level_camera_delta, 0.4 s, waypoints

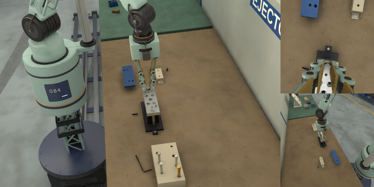R -35 957 1259, 1 100 0, 99 -1 11, 16. Base. Camera 1944, -5 62 78, 100 7 0

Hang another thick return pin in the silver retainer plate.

R500501500500500500515 B500500500
